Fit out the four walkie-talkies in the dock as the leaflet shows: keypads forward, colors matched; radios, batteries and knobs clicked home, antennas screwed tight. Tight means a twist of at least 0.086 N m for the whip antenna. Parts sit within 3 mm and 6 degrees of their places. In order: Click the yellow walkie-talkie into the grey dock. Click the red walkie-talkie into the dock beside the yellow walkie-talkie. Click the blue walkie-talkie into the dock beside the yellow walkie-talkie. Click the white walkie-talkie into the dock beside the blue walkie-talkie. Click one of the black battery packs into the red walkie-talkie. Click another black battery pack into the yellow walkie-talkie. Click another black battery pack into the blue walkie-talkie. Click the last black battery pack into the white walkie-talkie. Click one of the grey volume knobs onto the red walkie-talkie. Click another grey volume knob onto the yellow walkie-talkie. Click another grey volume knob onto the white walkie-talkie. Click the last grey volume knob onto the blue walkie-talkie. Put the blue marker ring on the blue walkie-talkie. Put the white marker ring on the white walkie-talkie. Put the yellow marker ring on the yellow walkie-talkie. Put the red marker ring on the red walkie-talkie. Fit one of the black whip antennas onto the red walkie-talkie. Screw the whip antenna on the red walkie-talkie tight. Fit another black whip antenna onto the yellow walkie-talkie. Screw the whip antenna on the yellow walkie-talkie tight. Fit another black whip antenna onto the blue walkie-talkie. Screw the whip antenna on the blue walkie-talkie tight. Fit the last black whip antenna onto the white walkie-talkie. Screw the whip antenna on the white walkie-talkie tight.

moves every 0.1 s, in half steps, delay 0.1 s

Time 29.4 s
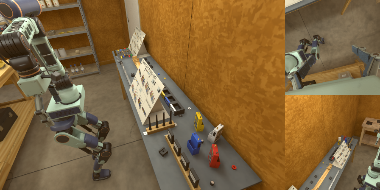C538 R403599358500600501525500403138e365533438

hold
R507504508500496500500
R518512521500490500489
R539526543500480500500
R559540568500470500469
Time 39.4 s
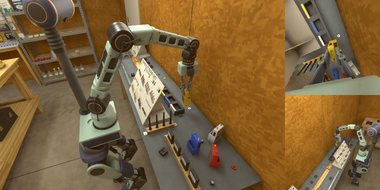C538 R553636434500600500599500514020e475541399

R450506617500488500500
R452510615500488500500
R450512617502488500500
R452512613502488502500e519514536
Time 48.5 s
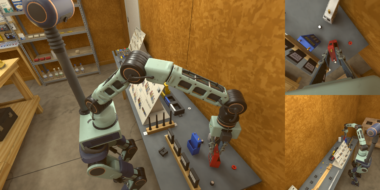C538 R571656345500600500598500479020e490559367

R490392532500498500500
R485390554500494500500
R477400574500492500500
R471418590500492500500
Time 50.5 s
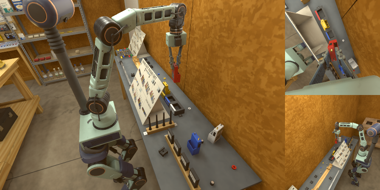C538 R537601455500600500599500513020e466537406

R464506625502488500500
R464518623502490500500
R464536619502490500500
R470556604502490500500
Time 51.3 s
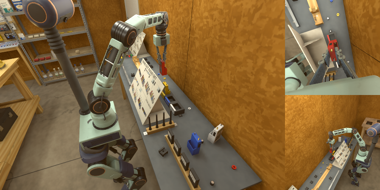C538 R524619498500600499596500527020e477546424

R498604510
R498574502
R500542498
R502516498
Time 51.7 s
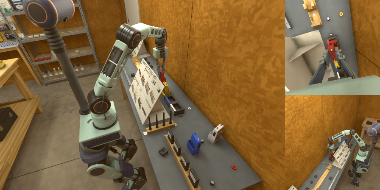C538 R523641502500600500596500528020e481550427

hold
hold
hold
hold
R496510500498500500500
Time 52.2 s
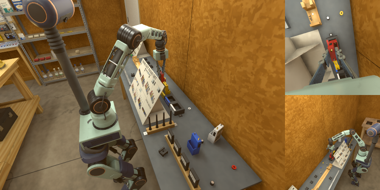C538 R524643501500600500596500528020e481550427

R494518498498498498500
R496520500
R498516500
R500516500e512506500
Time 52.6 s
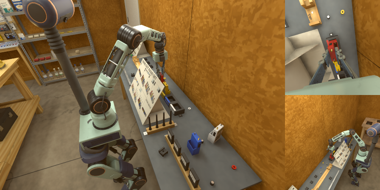C538 R523647501501600499596499529020e481550428

R500518500
R500522498
R498524500
R500524500
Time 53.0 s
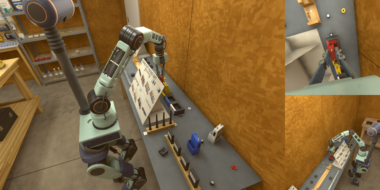C538 R523651501501600499596500529020e483552428

R500524500
R500526498
R500524500
R500526500
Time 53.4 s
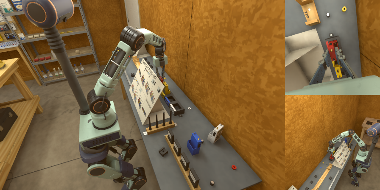C538 R523655501501600500596499529020e484553429

R502530500
hold
hold
R498512500
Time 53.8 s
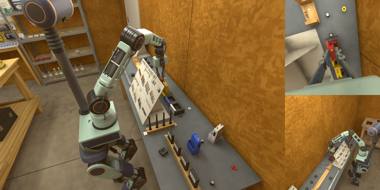C538 R523655501501600500596499529020e485553429

R498498500
R498494500
hold
hold
R498494500498500500516
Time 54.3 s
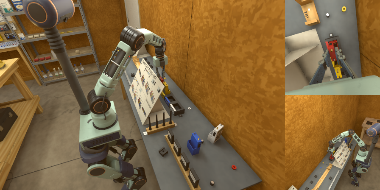C538 R523655501501600500596499529020e484553428

hold
hold
hold
hold
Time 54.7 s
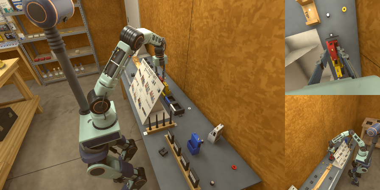C538 R523654501501600499596499529036e484552428

hold
R500492500
R500476500
R500452500
R502428496
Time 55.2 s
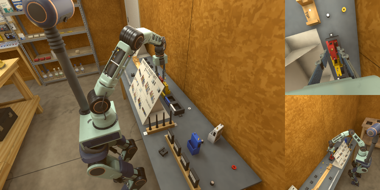C538 R523652501501600499596499529036e483552428

R506420476
R513428444
R519448412500502502500
R526466388
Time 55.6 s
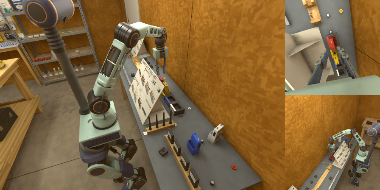C538 R524637496501600499596499529036e478546423

R528484376500502502503
R530494370498502502503
R528500370
R528504372
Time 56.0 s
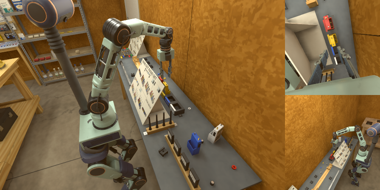C538 R530632470500600500596500527039e470539409

R528506372
R528508374500502500500
R528512374500502500503
R528514374
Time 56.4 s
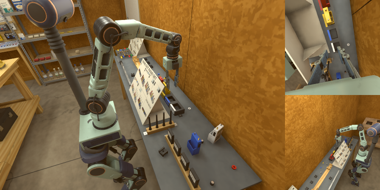C538 R536633442500600501596499527039e463535400

R530516372
R528516374e507506464
R528516374498502500503
R530518372
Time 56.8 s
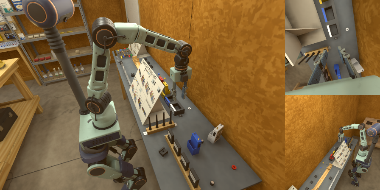C538 R543636414500600501596499527042e462535393

R528520376
R528520376498502500500
R528520374
R528520378
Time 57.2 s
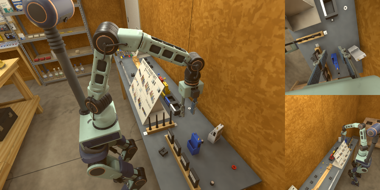C538 R549640387500600501597500525045e467538385

R525518398
R517512428500502500500
R509506458
R504502482
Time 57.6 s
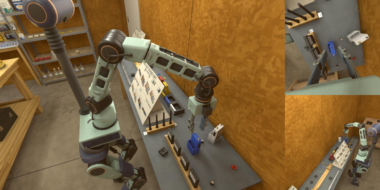C538 R554644365500600501597500525045e473543376

hold
hold
hold
hold
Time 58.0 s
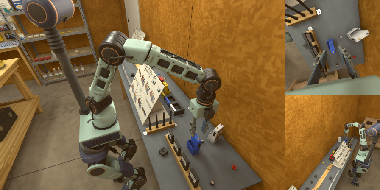C538 R555645362500600501597500524045e473544375

R500514502498498500500
R500528502
R500544502
R500552500
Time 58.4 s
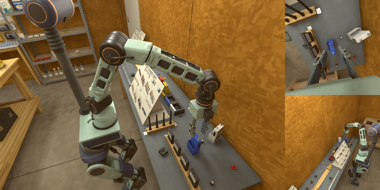C538 R555648363500600500597500525045e474544375

R500548500
R500534502
R500520502
R500512500500498500460
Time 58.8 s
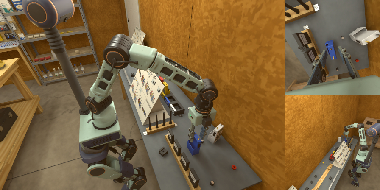C538 R555657363500600500597500525045e477546373

R500504500500498500460
R500500500500500498460
R500500500500500498462
R500500500500500500500
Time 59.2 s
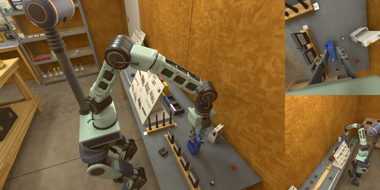C538 R555659363500600500597500526025e478547373

hold
R500496500
R500482500
R500462504500504500500
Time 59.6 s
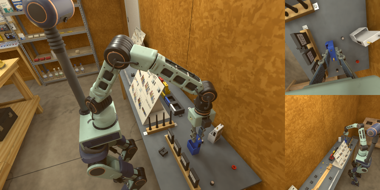C538 R555658363500600500597500526020e477547373

R500436522500520500500
R505414544500538500500
R505410570500560500500
R503420590500580500500
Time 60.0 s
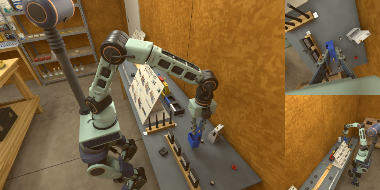C538 R555646367500600500599500511020e473543378

R502432604500592500500
R500444610502598500500
R496456612502602498500
R490464612502604500500
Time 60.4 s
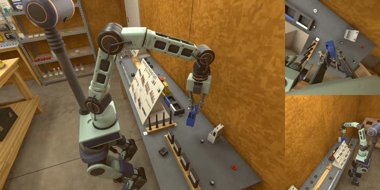C538 R556630389500600500586500449020e470539389

R486474610502604500500
R484482608502602500500
R478488608502602500500
R474494608502602500500
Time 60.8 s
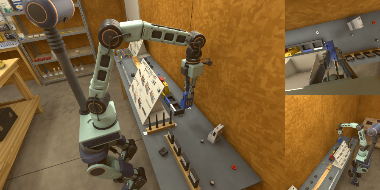C538 R553625413500600500526500403020e467537399

R470504606502602500500
R468514606502604500500
R462528605502604498500
R459542601502598498500
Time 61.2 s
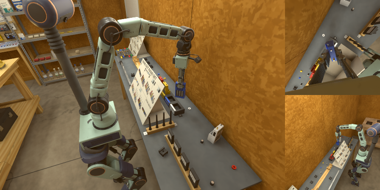C538 R546625436500600500451500413020e465537406

R459558591502590500500
R467568572502574500500e514508526
R479562546502548500500
R486544526502526500500
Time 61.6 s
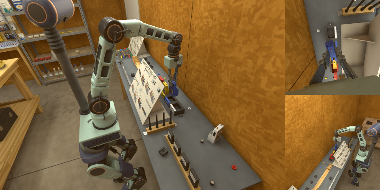C538 R538637455500600499408500460020e466538413

R494522510502512500500
hold
hold
hold
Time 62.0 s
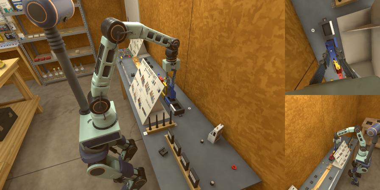C538 R536643459500600500404500472020e467539415

hold
R500504498
R500510498500498502500
R500514498500498504500
R500514498
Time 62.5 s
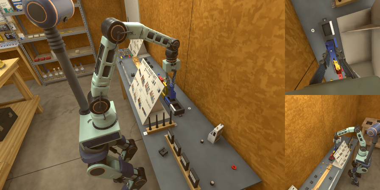C538 R536644459499600500404500471020e468539415

R500514498
R500514498
R500516500
R500518500
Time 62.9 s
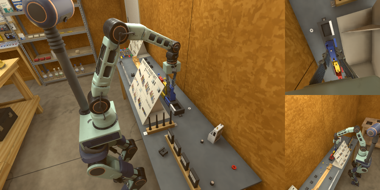C538 R536648458498600500404498471020e469540416

R500520500
R500522500
R500524500
R498526500
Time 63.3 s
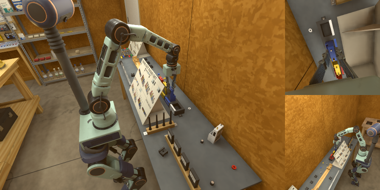C538 R536652458498600500404498471020e471541416

R500526500
R500522500
R500524498
R500528500
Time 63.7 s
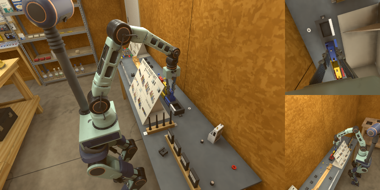C538 R536656458498600501404499471020e473541417

hold
hold
R498512500
R498496500
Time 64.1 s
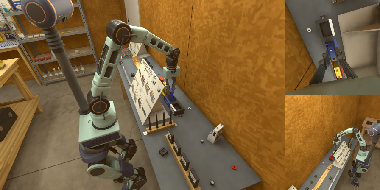C538 R536656458499600501404499471020e473542417

R498492500
hold
hold
R500492500500500502516
